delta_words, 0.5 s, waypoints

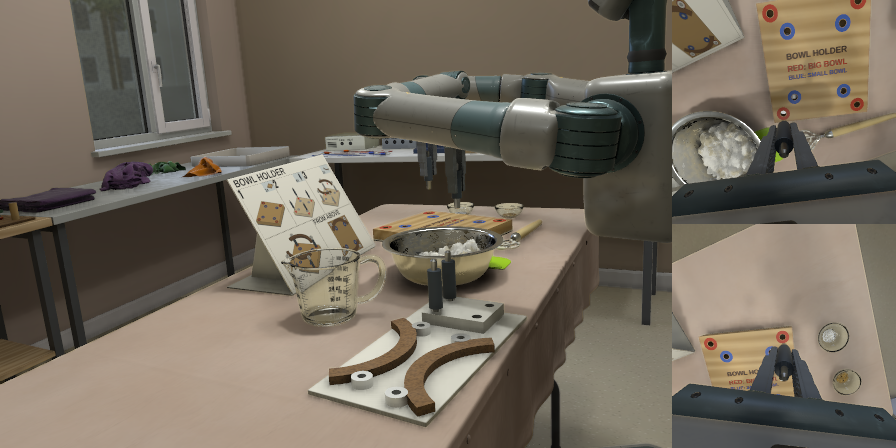R 266 282 1889, 1 100 0, 86 -1 51, 25. L 291 281 1564, 0 100 0, 70 1 72, 25. Base. Camera 445, -2 22 98, 100 8 0

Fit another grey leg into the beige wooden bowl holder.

R left 4 down 81 near 1 tipaway 0 close 25 L left 4 down 81 tipaway 0 close 10 B500500500
